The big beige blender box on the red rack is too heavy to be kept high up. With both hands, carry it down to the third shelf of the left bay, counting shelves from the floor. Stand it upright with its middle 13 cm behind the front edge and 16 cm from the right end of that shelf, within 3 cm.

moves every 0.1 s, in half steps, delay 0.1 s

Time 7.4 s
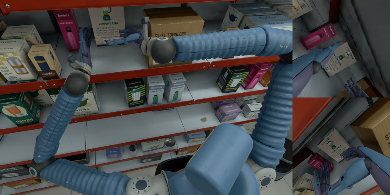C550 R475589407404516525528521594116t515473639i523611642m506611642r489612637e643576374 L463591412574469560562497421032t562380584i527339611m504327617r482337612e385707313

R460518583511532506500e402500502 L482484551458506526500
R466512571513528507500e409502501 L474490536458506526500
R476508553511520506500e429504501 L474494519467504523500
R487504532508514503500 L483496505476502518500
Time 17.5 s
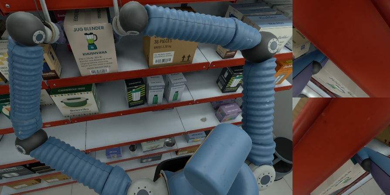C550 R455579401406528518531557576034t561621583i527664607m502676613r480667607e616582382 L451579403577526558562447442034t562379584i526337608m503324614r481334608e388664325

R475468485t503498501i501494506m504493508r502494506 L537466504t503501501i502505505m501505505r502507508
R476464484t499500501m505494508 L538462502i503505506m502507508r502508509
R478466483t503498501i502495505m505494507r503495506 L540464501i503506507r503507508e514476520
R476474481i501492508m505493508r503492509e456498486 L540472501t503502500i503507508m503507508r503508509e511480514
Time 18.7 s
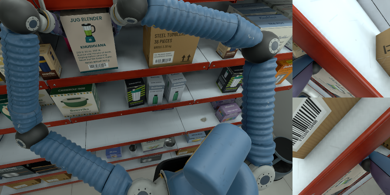C550 R455571401406529519533557575033t562620584i528662610m505674615r482665610e614580379 L451572403576527559563446444033t563380584i527338610m504326616r481336610e391657328

Rt504498501i499494507m503489512r502490511 Lt503501500r503510510
Rt505498500i499494507m503489512r502489511 Lt501501501i502508509m502510511
Rm503489512r502489511 Li502508508r502511511
Ri500493508m503488512r502489512 Lr502511512
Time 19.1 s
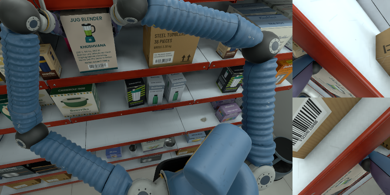C550 R455571401406529519533557575033t563620584i527662610m504673616r481664610e613579379 L451572403576527559563446444033t563380584i527339611m504327616r481336611e391657328

R475498480t503499500m503488513 L541494502r503511512
R478496468i500493507r503489512 L544494488i502508508m502510510r503512512e493498484
R481496452t502499500i500492507 L547494471e487494466
R484494429i500493507m504488512 L552492447t499500500m502511511e487498466
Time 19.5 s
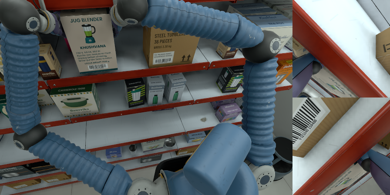C550 R455571400406529519533557575033t564620583i527661610m504673617r481664611e614579378 L451572402576527559563446444032t563380584i527339611m504327617r481336611e391656327

R491496409t502499501i500493507 L557494429m502511511e491502476
R495494394t502499501r503488512 L561492414i502508508m502511511r503512512e488498464
R498494385m504487513 L564492405r503513513e483492442
R497496381 L564494399t502501500e484492440
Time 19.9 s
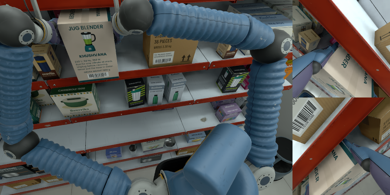C550 R459570383406529520534556575032t564620584i527661610m504673617r481663611e617575373 L455571385576527560563447444031t560379584i527339611m505327617r482336611e388654317

R497496378t502499500r504488512 L563494398m501511511e488498456
R497496381t502499500i501493508 L563494401e490490446
R494498390t501499500 L561496408t502500500e490490440
R489506399503488500500r504487513 L557502418r502514514
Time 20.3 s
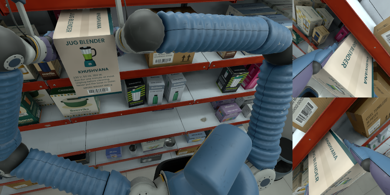C550 R464570361406529520534556576032t563620584i527661610m504673617r482663611e620570364 L460570363576527560563447444030t559379584i528340611m505327617r482336611e385651304

R482516412503486500500t502499501m504487513 L548516432504504504500t505502500m501512512
R469536427503482500500t502499501m503486513 L535536444504502504500t504502500i502508509
R456556440503480500500t503498501i499492508r503487513 L521556455503498503500t502501500
R442574451503476500500e446510513 L508572468503494503500m502512512
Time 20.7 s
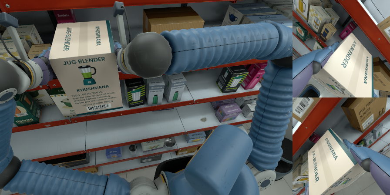C550 R465575346406530517531557576032t562620584i528661611m504673617r482663611e621567359 L461576348574527562565447445032t562380583i527339611m504327617r481336611e382653292

R433582459504474502500 L499580476504494504500r503515515
R430584465504474502500t503499500m503486514r503486513 L495584483503494506500
R430586467503476500500t503499500 L493584490503494506500m502513513
R428584469503476500500i499492508 L492582494504492504500t502501501
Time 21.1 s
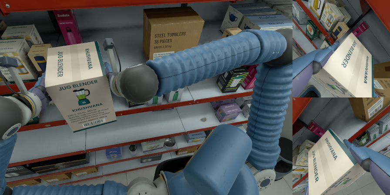C550 R457593340405530508524556579031t561620584i528661611m505672617r482663612e616569362 L452593342567527569570447452032t562380583i527339611m504327617r482336611e379667269

R427582470504474502500t503498500r502487513e423520510 L489582494504492504500r503516515
R424580467504474502500i498493508e431498472 L489582494504494504500e540558340
R424580467504476501500t503499501e427496462 L487582496504494504500t501501501i502508508m503513513r504516516
R426580466503478500500t506498501e417510483 L487582496503494503500e558550355
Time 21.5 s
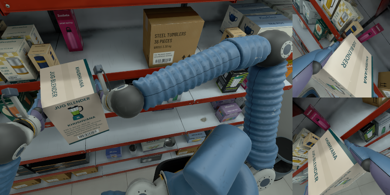C550 R447610337405530498516556581031t559621583i528661611m505673617r482663611e608570363 L442610339561527575574447459033t565381584i526339611m503327617r481337611e384680237

R428580469503478500500m502486514r502486514e409526504 L489582500501496504500m503513514r504517516e563540367
R434570475501480501500i499492508e415528507 L496572504501498504500e557534395
R444556476503482503500t504498500m504486514r504487513e424526504 L505558509504500504500r505517516e545532426
R455540476i500492508 L517542512504502504500i503508508m504512513r505517516e531528454
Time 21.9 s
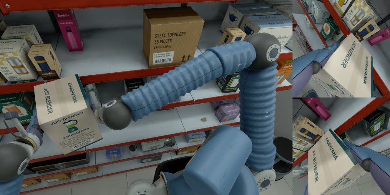C550 R437627335405530492510556582032t564620584i526661611m503672618r480662612e599572361 L433627335555528579577447465033t565381584i526339611m503327617r481336611e396689210

R465524475t501499500m505486513r505487513 L524526513504504504500t499500500m504514513e520516472
R472508477501486501500i500493508 L529510513m504514514r505518516e510508487
Rm504487513 Lt498499500m503514513
R475492480t502499501 Lm503513512r504517516
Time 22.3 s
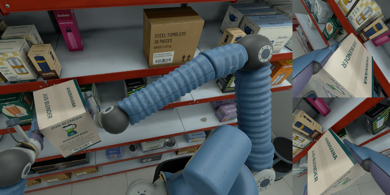C550 R435632334405530490509556582031t561620584i528661612m505672618r482662613e595574362 L430632335554528580578447466031t561380584i528340611m505328618r482337612e401693203

Rt504498501i499493507 Lr504517516
Rt502499501i498494506 Lt500500499m503513512
Rt503499500m503487513r503487512 L534496515
Ri499493507 Lt499500500r504518517
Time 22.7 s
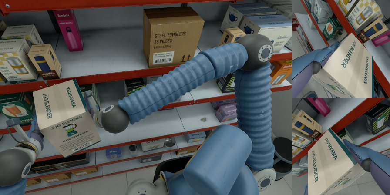C550 R435632334405530490509556582031t562620584i527661611m504672618r482662613e594573362 L430632335554528580578447466031t562379583i527340611m504328617r482337611e401693203

Lt500500501m502513513
R476498478e460518502 L535498516t500500501i501507507
R476504478m503487512e457534513 L535504516t501501501e510496485
R475512480r504488512e454550525 L534514518t501501500e519494471
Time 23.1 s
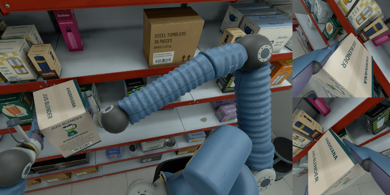C550 R435632334405530490509556582032t564620583i527661611m504672618r481662612e594574363 L430633335554528580578447466031t563380584i527339611m504327617r481337611e401693203

R475520480t500499501m504487512e453560526 L532522516r505519518e520502472
R475528480e453566526 L534528515t501501500m503513514e517512478
R474538478t499500501e451572524 L535538516t501500501e519518476
R475544477e451576524 L534544518t503501501e522522476
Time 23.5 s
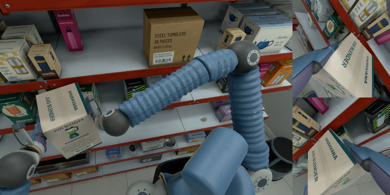C550 R435639335405530490509556582031t562620584i527660611m504672618r482662612e593583368 L430639335554528579578447466031t559379583i528340611m505327617r482337612e406693196

R475548477e451578524 L532548516m502512512e520526478
R475544480t501499501e453574520 L534544515503506503500e514530486
R475536480e454570516 L535540516t501501500e510530493
R475534480i501493507e457566513 L535536516e507532496
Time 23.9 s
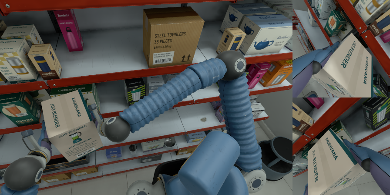C550 R435650335405530490509556582032t563620584i526661611m503672618r481662612e590596374 L430650335554528580578447467032t564381584i527340611m504327617r481337612e411697190

R475536480e456566512 L535536516t499500500i502506507r505519518e507532496
R475538480m505488512r505489512e456566512 L535538516m503512512r504520518e507532496
R475536480e456566512 L535538516t500499500e506534500
R474536478i501493508r506489511e455566510 L534538518e506536500
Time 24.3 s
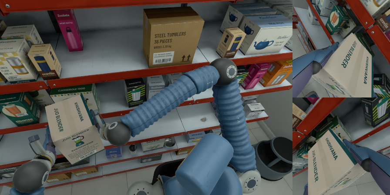C550 R435660335405530489509556582032t563620584i526661611m504672617r481663612e588611379 L430660336553528580578447467031t561379584i528339612m505327618r482337612e415705187

R474536478t499500500r505490510e456566509 L532536516t501500500i501506507m502512511e504536501
R475540477i501493508m505488513r505490510e456566509 L534540515t501501500i501506507m503512511e504536501
R476538478503490503500r505489511e456564509 L535538516t501501500i501505506m503513512r505520518e504536501
R476536478e456562509 L535536516t501501501i501508508e503534503
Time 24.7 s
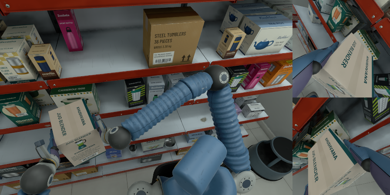C550 R435668335405530489509557582031t561621584i528661611m505673618r482663612e587620382 L430668336553528580578447467031t560379583i527339612m504328617r482337612e418711186

R475534480t501499500m504489511r504488511e457560508 L534534518t501501501i501506506e503534503
R474536478e457562508 L534536518i500508508e504534504
R474538478t501500500m503489511e456566509 L534540515t502501500i501505505e504538504
R473538478t501500500i499493507m502489511r503489511e456566509 L534540515e504540504
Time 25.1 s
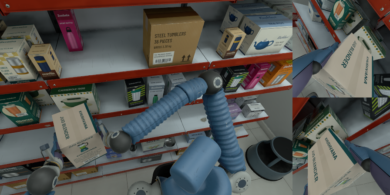C550 R435676335405530490509557582030t558621583i528661611m506673618r483663612e585631385 L430676336553528580578447467030t559379584i527340612m504328618r482337612e421717185

R475538480t502499501i498493507e457566511 L534540518t502501500e503538506
R475536480t504498501r503489511e457566511 L534536518i500505505e501538507
R475536480m503488511e456566509 L535536516t502500500e503538506
R475536477t505498501e456564509 L534538515t502500500e503538506
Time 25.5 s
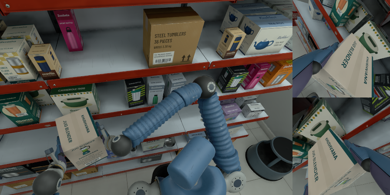C550 R435685335405530490509557582031t560621584i527661611m504673617r482663612e583642389 L430685336554528580578447467030t559379584i527340611m504328617r482337612e424725184

R475534477t504498501m503488512e457562508 L534536515t503501500m503513513e503538506
R475534477t503498500m503488512r503488512e459562507 L534534515t502501500r505520518e501536507
R476534478e459564507 L534534517t502501500m504512513e501536510
R476536479i500493508e457568508 L534536517t502501501e503540509
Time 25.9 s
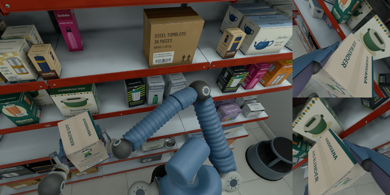C550 R435695335405530490509557582031t560620584i528661611m505672617r482663612e580656393 L430695336554528580578447466031t562380583i527340611m504328618r481337612e428734183

R475538477t502499501i499493508e455570508 L532538516i501505505e504544507
R473538476t503499501e453570509 L534538514m503512512r505520518e504544507
R473534476m502488512e455566508 L534536514m504511511r506520518e504542507
R476530476t504498500r503488512e456564507 L534530514t500501500e503540509
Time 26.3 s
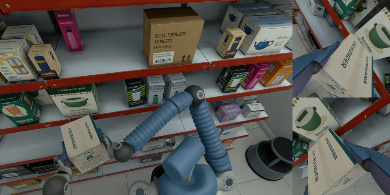C550 R435702335405530490509557582031t561621584i527661611m504672617r481663612e578666396 L430703336554528580578447466032t564381584i527340611m504327618r481337612e431741183

R476524476e458564505 L534524514t500501500e501538510
R476516476e458556503 L534516514t499500500e500530511
R475506475t503499501i499493507r503488512e459540499 L534508514t500499500r505521518e499520507
Rt505498501m502488513e463522494 L534498511t501500500e494510506
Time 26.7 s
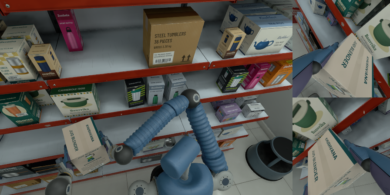C550 R435708335405530490509557582031t560621583i528661611m505672617r482663612e575677398 L430708335554528580578447467031t560379584i528340611m505328618r482337612e434748183

R476496476504488501500t503498501 Lt502501500e490504504
Rt502499501i499492508 L534498517504506504500m503511511
Rm503489511
Li500505506m503512511
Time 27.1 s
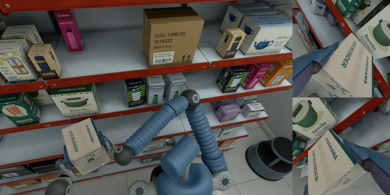C550 R436707334405530490509556582032t562620584i527661611m504672618r481662612e575678398 L431707334553528580578447466031t560379583i527340611m504327617r482337612e435749183

R473500482 Lt503501501
Rt501499500i500493508m503488511 L533498518
hold
Rt501499500 Lr506521519
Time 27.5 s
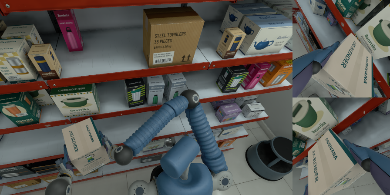C550 R435707334405530490509556582031t562620584i527661611m504672617r481663612e575678399 L430708335554528580578447466032t564381584i526339611m504328617r481337612e435749183

Rt501500500m503488512 Lt499500500
R473504479t503499500 L531506517m504512512
R470514479t502499501e470502484 L528516517t498500501e476526513
R465528479t502499501e473490473 L523528517i501505505e466548517
R459540479i500492507e476482465 L518542516e460566520
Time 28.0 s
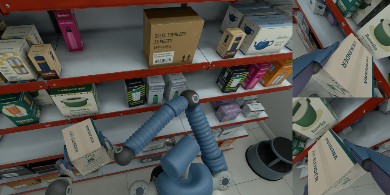C550 R435709334405530489509556582031t561621583i527661611m504672617r481663612e574678398 L430709335553528580578447466031t561380584i527339611m504328617r482337612e434751183

R458550477t502499501e476474453 L517552517e460578523
R459556479t502498501r505488513e480464441 L517556517t501500500e476568516
R463556480t503498500i501491509m504488513e479464436 L523556517e497550503
R467554479t501499500i501493508e473474442 L527556516503504503500r506522520e501550501
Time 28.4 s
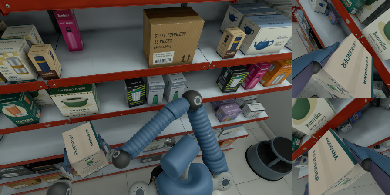C550 R431721333405530489508556582033t566619584i526661610m503672617r481663612e576668387 L426721334554527580578447466032t563380584i527339611m504327617r481336611e431767184

R469546480504488501500t497501501i502493508m505488513r505490511e466488458 L528548517t499500500i501505506e487560513
R470536482t496502501i502492509m505489512e460504477 L527538518t499500500m503513513r506523520e482554516
R470522482t498500501m505489511r506489512e462512490 L528522520t499500500e486530511
Rt500500501r505489511e465514493 Lr506523520
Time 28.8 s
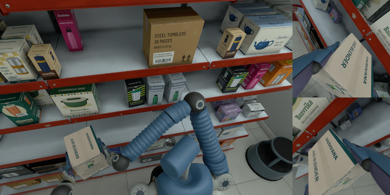C550 R430730333405530489508556583032t563620584i527661611m504673617r481663612e575665382 L425730334553527580578447467031t561380584i527339611m505328617r482337611e431775185

Rt500500501r505488512 Lt501500500
Rm503489510r504489511 Lt501500500r505523520
Rt501499500m503489511r504490510 Lt501500500
Rt498501500m504488511 Li500504505
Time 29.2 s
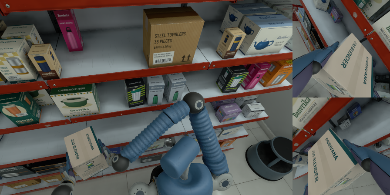C550 R430731333405530489508556582032t563620584i527661611m504672618r482663613e574665382 L425731334552527581578447467031t562380584i527339611m505328617r482337612e431776185

Rt501500500r504490510 Lm503512513
Rt502499500r504490510 Li501503504
Rr504490509 Li501504504r506524521
R477496483i500492508 L535498521t500501500m503512512
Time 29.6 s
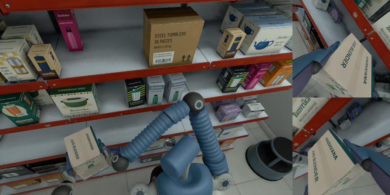C550 R430732333405531489508556582031t562621583i527661611m505672617r482663612e574665382 L425732334553528580578447467032t563380583i527339611m504327617r481337612e431777185

R479496493503490503500r503489510 L538498532503508503500i501504503m503511511
R484498507503492503500i499493508 L541500547503510503500t500500501
R489500525503494503500t503499501m502488512r503488511 L548502565503512503500t500500501i501505504m503512512
R493502541503496503500e499514518 L552504581503514503500i500505505
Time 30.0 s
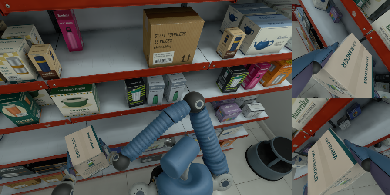C550 R431732336405530489509556582030t560621583i528661611m505672617r482662612e576665384 L426732337553528580578447466031t560379583i527339611m505327617r482337612e429775186

R497502557503498503500t503498501i500493507r503489511e507514524 L558504595504516504500t501501500i500506506m503512512
R500504565503500503500t500499501i501494507m504488512e510516530 L561506603506516503500
R503502571503500503500t498500501i501493507r505489511e506542557 L564506606504516501500i500506506r507524521
R503502571504500501500t499500501i502493507r505488512e503556571 L565504605504516501500t502501500
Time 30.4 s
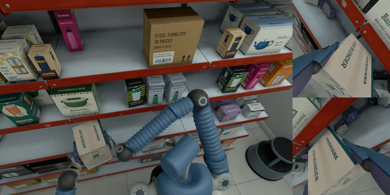C550 R436734353405530496514556581033t564619584i526661611m503672617r481662612e585668393 L431734354559528576576448461030t560379584i527340611m504328618r482337612e413765199

R502504572503500500500t501499500i502494506m505488512e504546558 L565504605504518501500i500506507
R503502568503502503500i501493507e511528537 L567502603504518501500e412474608
R503500565503502503500t503499500r504488512e507544549 L569500597506518503500i499505506m502512511e417480615
R504500566503502503500r502488512e506560562 L571502596506520503500t503501500i499504505r505524520
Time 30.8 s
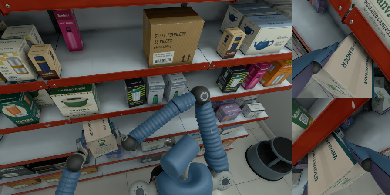C550 R442735369405530503520556580031t559621584i528661611m506672617r483662612e590673401 L437735371564528571572447456030t559379584i528340612m505328618r483338613e401760213

R504498569503502503500t503499501m502489512r502489512 L571502599504520501500i499503504
R506502568504502501500t503498501 L572502595504520501500r505523520
R509508557504502501500t503498501r503489512 L577508582504520501500t501500500m501511511r505523519
R507520544504502501500t503498500m503489511r503490510 L577518568506520500500t500500501i499503503
